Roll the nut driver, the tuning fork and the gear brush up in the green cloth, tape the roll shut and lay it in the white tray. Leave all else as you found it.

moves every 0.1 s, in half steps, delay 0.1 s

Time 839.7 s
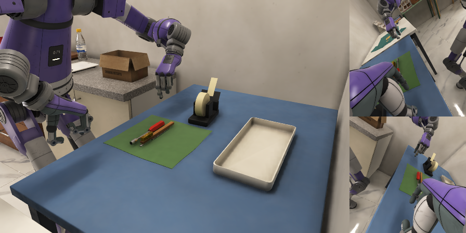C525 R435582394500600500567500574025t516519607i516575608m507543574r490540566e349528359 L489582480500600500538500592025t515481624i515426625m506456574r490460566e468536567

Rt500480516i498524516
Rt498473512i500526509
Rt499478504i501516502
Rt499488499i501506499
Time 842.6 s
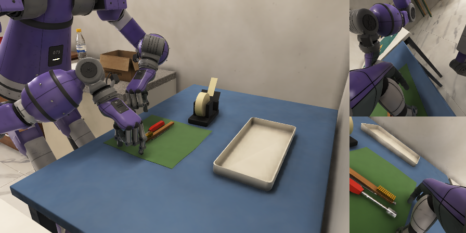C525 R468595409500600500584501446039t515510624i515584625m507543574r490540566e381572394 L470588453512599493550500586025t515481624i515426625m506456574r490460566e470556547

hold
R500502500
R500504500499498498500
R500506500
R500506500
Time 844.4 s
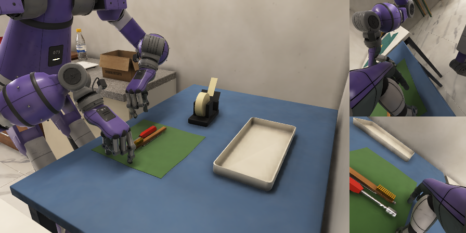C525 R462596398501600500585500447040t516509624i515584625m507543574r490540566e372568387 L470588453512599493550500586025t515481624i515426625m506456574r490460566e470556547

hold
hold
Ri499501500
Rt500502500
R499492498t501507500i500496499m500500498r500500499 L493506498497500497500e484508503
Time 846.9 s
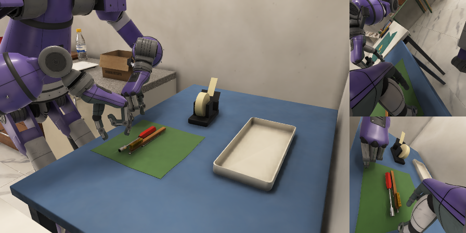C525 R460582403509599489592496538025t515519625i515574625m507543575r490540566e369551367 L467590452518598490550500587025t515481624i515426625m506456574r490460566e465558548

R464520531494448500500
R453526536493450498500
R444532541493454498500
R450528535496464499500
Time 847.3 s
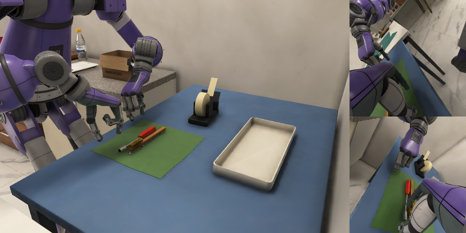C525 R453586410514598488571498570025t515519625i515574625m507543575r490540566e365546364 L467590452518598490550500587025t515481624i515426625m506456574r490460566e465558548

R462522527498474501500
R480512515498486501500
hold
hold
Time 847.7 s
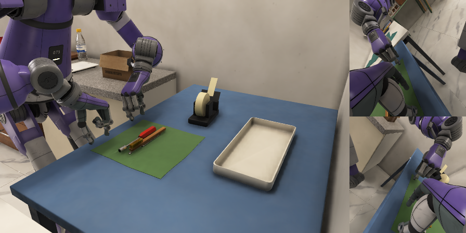C525 R445590416517598488556500583025t515519625i515574625m507543575r490540566e361544364 L467590452518598490550500587025t515481624i515426625m506456574r490460566e465558548

hold
R502504499 L502504499
R503512497 L502514499
R503520497 L502520499
R501524497 L502522499
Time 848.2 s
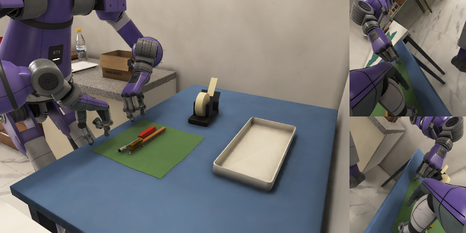C525 R445592416517598488556500583025t515519625i515574625m507543575r490540566e361545364 L467592452518598490550500587025t515481624i515426625m506456574r490460566e465558548

R502522499 L502520499
R502516499 L500516500
R500510500 L500512500
R500510500 L502510499
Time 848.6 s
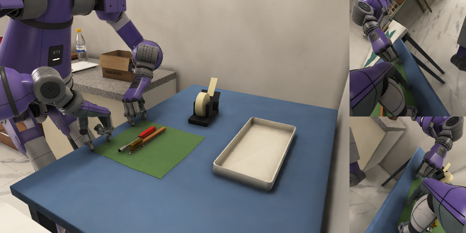C525 R445596415517598488556500583025t515519625i515574625m507543575r490540566e361546365 L468596452518598490550500587025t514481624i515426625m506456574r490460566e464559549

R500508500 L502508499
hold
R499506498t501501500 L502506499
Ri500501501 Lt501499500
R500506500t501506500i500497501 Lt501495500i500503501
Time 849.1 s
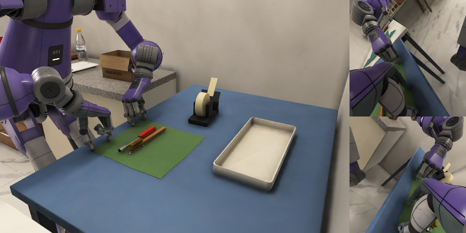C525 R445596415517598488556500583025t515519625i515574625m507543575r490540566e361546365 L468596452518598490550500587025t514481624i515426625m506456574r490460566e464559548

R501504502i500496500 L499504498
R503506503i500494500 L499506496i500504500
R503506503t500505500i500494500 L499506496t500496500i500506500
R503506503t500505500i500495500 L499506496t500496500i500506500
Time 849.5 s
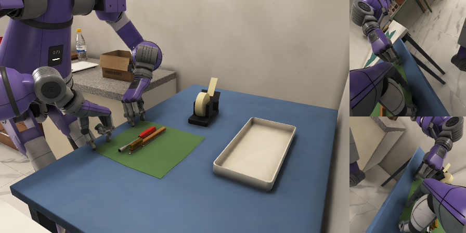C525 R446596416518598488556500583019t515523625i515570626m507543575r490540566e361547365 L467596451518598489550500587020t515478624i515430625m506457574r490460566e464559548

R503506503t500505500i500493500 L499506496t501495500
R503506503t501506500i501493500 L499506496t501495500i501506500
R503506503t501506500i501493500 L499506496t501495500i501506500
R501506504t501505500i501493500 L499506496t500495500i500506500
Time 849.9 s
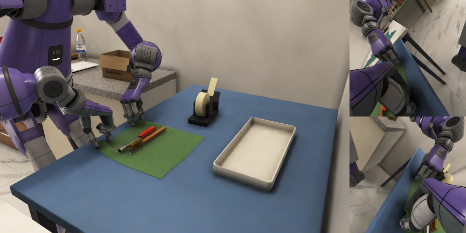C525 R446596417518598488556500583010t514529625i515564626m507543575r490540566e362548366 L467596450518598489550500587013t515473624i515435626m506457574r490460566e464560547

R501506504t500505500i501492500 L499506496t500495500i500507500
R501506504t500506499i501492499 L499506496t500496500i501507500
R501508504t500505500i501491499 L499506496t500495500i501507500
R501506502t500505500i501491499 L499508498t500495500i501508499
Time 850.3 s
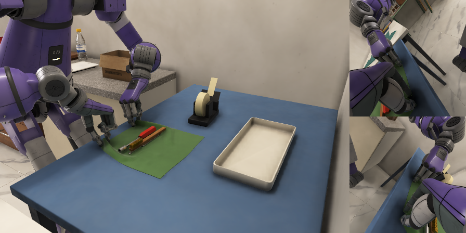C525 R447596418518598489556499583001t515535624i516558626m507543575r490540566e363549366 L466596449518598489550501587004t515468625i516441626m506456574r490460566e463561546

Rt500504500 Lt500495500i501508499
Rt500505500i501492498 L501506502t500495500i501508498
R499506498t501506500i501497499 Lt500495500i501508498
R499506498t501505498i501494498 Lt500495500i501508498
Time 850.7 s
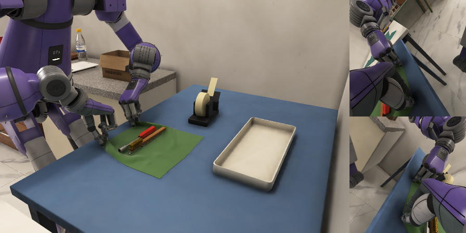C525 R447596419517598488556500583000t514538625i516553626m507543575r490540566e363549367 L466596449518598489550501587000t515462625i516446626m506456574r490460566e463561545

Rt503518493i504480492m500500498r500500498 Lt500493499i500503499
Rt504531485i506468483m500500497r500500497 Lt501494499i501504499
Rt505537481i508463478m500500497 Lt502486495i503516495m500500499r500500499
R501500497503500501500m500500497r500500497 L504502501503500501500t504474488i506529487m500500497r500500497
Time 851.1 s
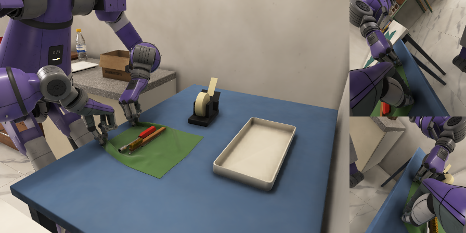C525 R447596419517598488556500583000t514539625i517552626m507543572r490540564e363549367 L466596449518598489550500587000t515460625i516445626m506456574r490460566e463561545

R504490494504500507500m500500497r500500497 L508490499504500505500t505464480i508539478
R510478491505500509500m500500497 L514478498505500509500m500500497r500500497
R512474490507500508500t504530485i506469483m500500497r500500497 L515474495506500511500t504469485i507532483m500500497r500500497
R508478491507500508500t503523491i505476489m500500497 L511478496507500508500t504470486i506531484m500500497
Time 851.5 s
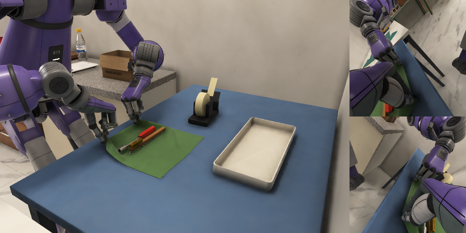C525 R449593418513599491556500583000t514539625i517552626m507543569r490540561e366549366 L467593448513599492550500587000t515459625i516447626m506456571r490460563e466561543

R503490495t503526488i505473486m500500497r500501497 L506488498t504467483i507534481m500500497r500500497
Rt504530486i506469484m500500497 Lt505464481i508537479m500500497r500500497
R500500500t505533484i507466481m500500497r500501498 Lm500500497
Rt505536481i507464478m500501498r500501498 Lm500500497r500499497
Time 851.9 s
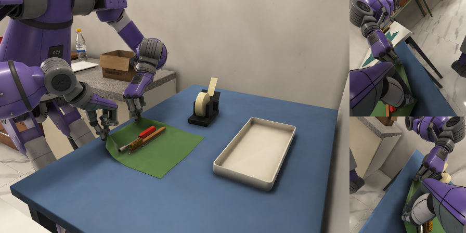C525 R449591417510599494556499583000t514539625i517552626m507543565r490541558e368548364 L468590448511599494550500587000t515459625i516447626m506456567r490460559e469561540

Lm500500497
Rm500501499r500501499
R506496494502500506500i507464478r499501499 L508496498502500506500m500499498r500499499
R517488488506500513500t505532484i506467481m500501499 L518488490506500513500
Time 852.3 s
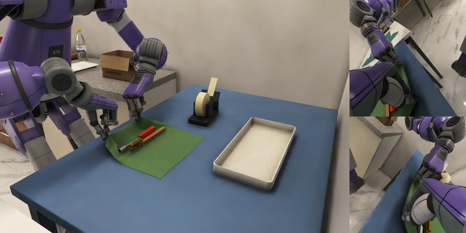C525 R450590417509599494556500583000t513540624i517551626m507545563r490542556e369548364 L468590448509599495550500587000t515459625i516447626m506456563r490458557e470561540

R533478479514500523500t506535482i507464479 L536480480514500523500r500498499
R547470470520500531500 L547472470519500534500
R554472466525500538500 L554474466523500539500
R554484466528500541500 L556484465526500542500
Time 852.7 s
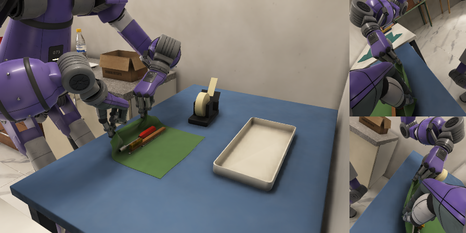C525 R456585412491599506556500583000t511540624i517551625m507545562r489543555e379548363 L475585443491599505550500587000t515459625i516447626m506455563r490457556e477561530

R555496468528500541500 L555494468525500545500
R553506468526500542500i507465478 L553506468524500543500
R547516470525500538500t509535482 L550516472523500539500
R540524473520500531500t510535482 L543524476519500532500
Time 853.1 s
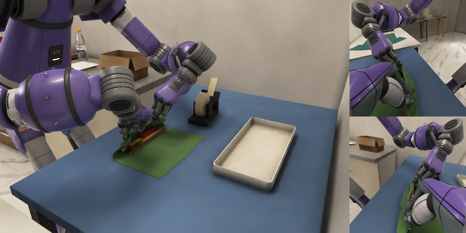C525 R467584407462589526555500583000t509542623i518548625m507545562r489543555e399548366 L486585437460589523550500587000t514459625i516447626m506455563r490457556e486557511

R533528477514500525500 L534528481516498524500
R526528481510500518500 L527528485512498517500
R517522488506500513500t511529486i506472483m500499501r501500501 L518522492507500510500t505469484i507533482m500500501r500501501
Rt509510495i502491494m500499505r501499505 L510512497503500503500t503487493i503515493m500501505r500502504
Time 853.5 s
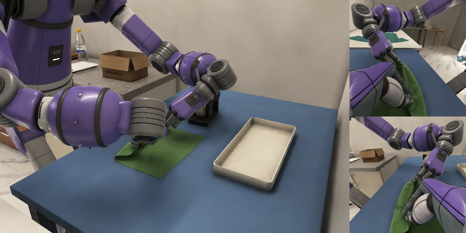C525 R473589403447577535555499583000t507544623i518547624m507545562r489543555e414546372 L492589433444577531550501587000t514459625i516447626m506455563r490457556e489553497

Rt508489501i498514501m500499508r501498508 Lt501508499i500492499m500501509r500503509
Rt508481502i497520501m499501508r500499507 Lt500516500i498481500m500499508r500501507
R499502496t508477502i494525501m499500506r500499506 Lt500518501i497483499m500500506r500501506
Rt503486501i497515500m500499505 Lt500513501i498488500m500500502
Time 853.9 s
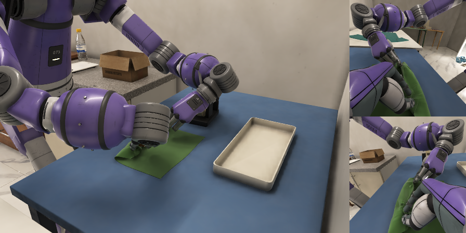C525 R473590402446576535555500584007t514532624i517561625m506545571r490541563e417546374 L492590433444576532550500587008t515469624i516436626m506456572r490459564e490553495

Rt500496500i499505500m500500502 Lt500504500i500498499m500500501
Rm500499501 Li500501500m500500501r500500501
L501502502t500499500
R499500498 L503502503
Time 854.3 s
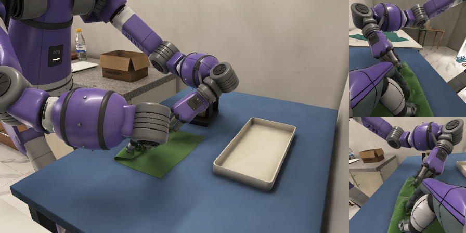C525 R473590402446576535555500583018t515524624i515570625m506543574r490540566e417546373 L492590433444577532550500587018t515476624i515430625m506456574r490460566e490553495

R498500494 L505500503t500496500i500502500
R500500494 L505498503t501491499i501507499m500500498r500500497
R500500494 L506500504t501491498m500500497
R498500494 L506500504t500495499m500500497r500500497
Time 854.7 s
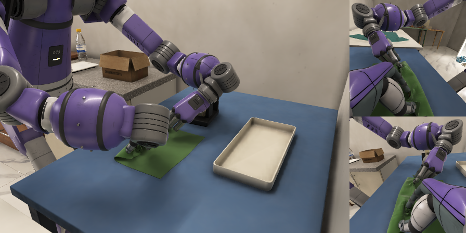C525 R473590401446576535555500583018t515524624i515570625m506543574r490540566e417546373 L493590434444577532550500587011t516471624i516434625m506456573r490460565e490552495

R505496490t500496500i500504500 L510496499t500499500i500501500r500500499
R517488486 L518488490t499506501i499495501m500500501r500500501
R530486482496500493500t500496500 L530486482496500493500t499511501i499491501m500500502r500500503
R540490475491500484500 L541488476491500484500t499512501i499490501
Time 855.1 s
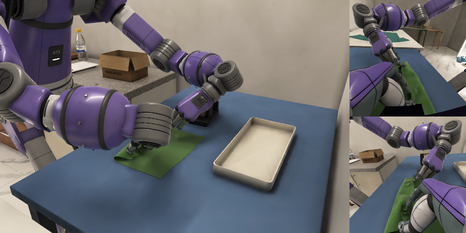C525 R476589398448578535555500583023t515520624i515574625m506543574r490540566e420543374 L497588432445578531549500587014t515472624i515432625m507456572r490460564e492550493

R544494467483500474500 L548494474485500473500m500500502
R547498464476500466500 L553500475480500464500t500504500i500497500
R545502465476500464500 L551504475480500462500m500500502
R542504468479500467500 L550504478480500464500
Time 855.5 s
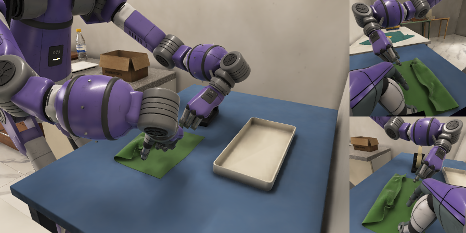C525 R487589390467592522555500583024t515519624i515574625m506543574r490540566e421540372 L509589426465592520550500587025t515480624i515426626m507456574r490460566e494546492

R536504474483500472500 L540504481484500469500
R526502481487500479500 L529502486489500478500
R515502489491500486500 L518502492491500486500
R504502494
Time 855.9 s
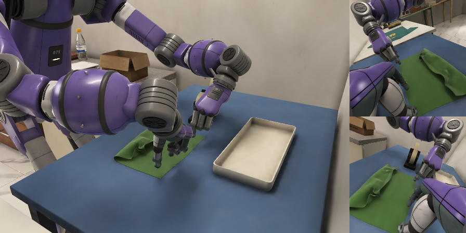C525 R493589386481597513555500583024t515519624i515574625m506543574r490540566e421540371 L516589423481597512550500587025t515480624i515425626m507456575r490460566e495546493

hold
hold
hold
R497506503 L496506499
R493518504 L492518501
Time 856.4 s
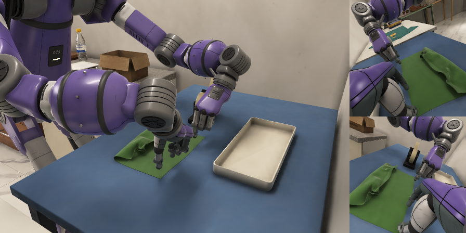C525 R493590385483598512555500583024t515519624i515574625m506543574r490540566e420540371 L516590423482598510550500587025t515480624i515425626m507456575r490460566e495546493

R491526505 L492526501
R492528502 L496528501
R496524501 L498524501
R500520500 L498520501
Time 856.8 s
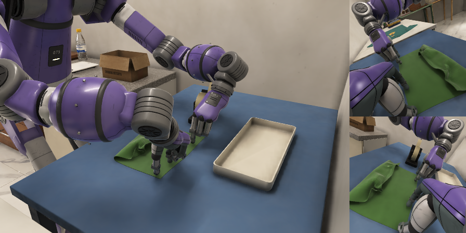C525 R492595386483598512555500583024t515519624i515574625m506543574r490540566e419543372 L515595423482598510550500587025t515480624i515425626m507456575r490460566e493548493

R500514500 L498514501
R498512501498502501500
Rt499500500
R498510501 L501510502
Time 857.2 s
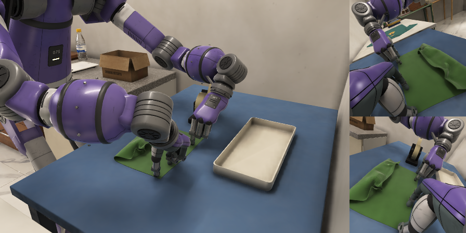C525 R492596386483598511556500583025t515519624i515573625m506543574r490540566e419543372 L515596423482598510550500587025t515481624i515426625m507456575r490460566e493548493

R499508498i499501501 L501508502t501499500
hold
R500508500t500505500i500496500 Lt501495500i500504500
R501508502i500495500 L497506499
R501508504t500505500 L497506497t500496500i500505500
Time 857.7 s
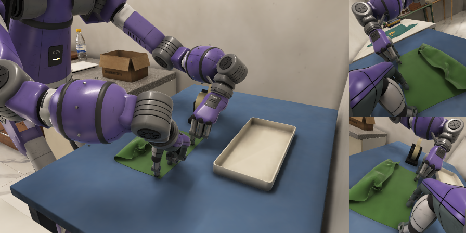C525 R492596386483598512556500583022t515521624i515572625m506543574r490540566e419543372 L515596423482598510550500587023t515480624i515427625m507456575r490460566e493548493

R501508504t500504500i500496500 L497506497t500496500i500505500
R501508504t499504500i499495500 L499506496i500505500
R501508504t499504500 L497508497t499496500i500505500
R502508506t499504500i499495500 L497508497t499496500i500505500
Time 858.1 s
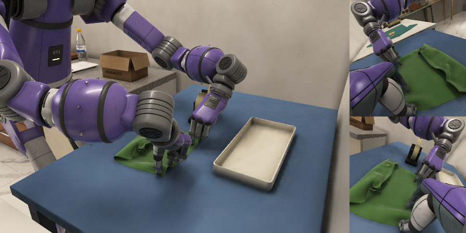C525 R493596387483598512556500583015t515525624i515567625m506543574r490540566e419543373 L514596421482598510550500587017t516476624i515432626m507456575r490460566e493549493

R501508504t499504500i500495500 L497508497t499496500i500505500
R503508503t500504500i501495500 L496508495t499496500i500506500
R503508503t500505500i501495500 L496508495t500496500i501506500
R501508504i501495500 L497506497t500496500i501506500
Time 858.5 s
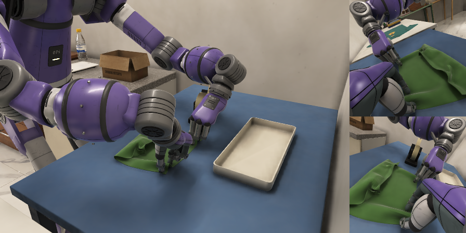C525 R494596388483598512556500583009t515529624i516563626m506543574r490540566e420543373 L514596420482598510550500587011t515473624i515437626m507456575r490460566e493549492

R501508504t500505500i500495500 L497506497t500496500i501506500
R499508504t499505500i500495500 Lt499496500i500506500
Rt499505500i500495500 L498508501t499496500i500507500
Rt500505500i501494500 Lt499495500i501507499
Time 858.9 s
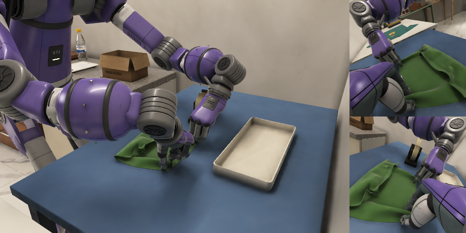C525 R494596389483598511556500583001t515535625i516557626m506543574r490540566e420543373 L513596419482598510550500587004t515468624i516443626m507456575r490460566e492549491

R497508499t500505500i501494500 L501508502t500495500i502508498
Rt500505500i501493499 Lt500495500i501508498
Rt499505500i501492498 Lt500495500
Rt500507499i501496499 Lt499499500
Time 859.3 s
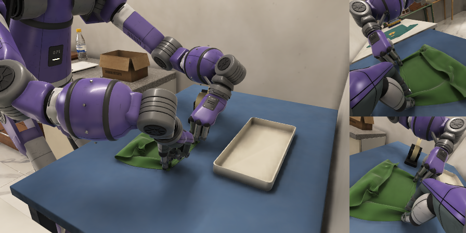C525 R494596389483598511556500583000t515538625i516554626m506543574r490540566e420543373 L513596419482598510549500587000t516464625i517448626m507456575r490460566e492549491

Rt501511496i502487496 Lt500490497i502510497m500500499
R494500500499500498500t502524490i505474489m500500497r500500497 L495500504499500498500t502476491i504523490m500500497r500500497
R489486504496500495500t504535481i507462479 L490486507496500493500t504465483i507533481
R487476504493500492500t504537480i508462478m500500497r500500497 L488476510495500491500t504464481i507535479m500500497r500500497
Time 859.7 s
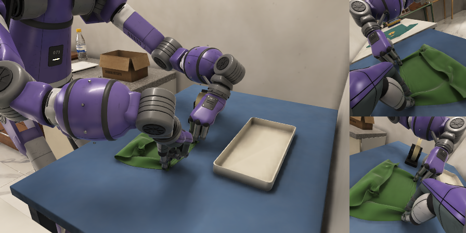C525 R494595389484598511556500583000t515539625i516554626m506543572r490541564e419543373 L513595420484598510550500587000t516464625i517449626m507456573r490460564e492549492

R487472504493500490500m500500497r500500497 L490472509495500491500t504463481m500500497r500500497
R490482503m500500497 L494482506496500493500m500500497
R496492499m500500497r500500497 Lt504464482m500500497r500500497
R499498498500500500500m500500497r500500497 L501500502m500500497r500500497
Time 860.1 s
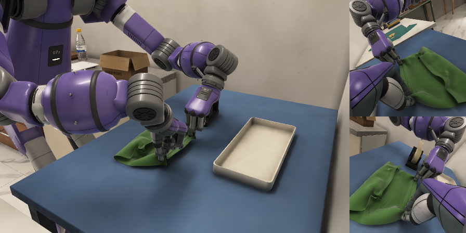C525 R492591390489599507556500583000t515540625i516554626m506543568r490541560e413544370 L511591421490599506550500587000t516463625i517449626m507456569r490460560e492551498

R499500498m500500497 Lm500500497
Rm500500497r500501498 Lm500500497r500499497
Rm500500497r500501498 L500500500m500500497
R494490502496500493500m500501498 L495490504496500493500
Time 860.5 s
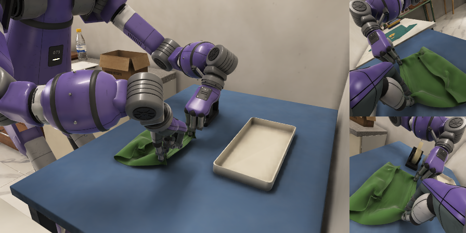C525 R492590390490599507556500583000t515540625i516554626m506543565r490541558e413544370 L511590421490599506549500587000t516463625i517449626m507456565r490459557e492551498

R487478506488500483500r500501499 L488478508491500484500m500499498r500499499
R477464514481500473500m500502499 L476462516485500471500r500498499
R467454521476500464500r499501499 L463454522479500461500
R453454530475498460500 L451456530476500457500
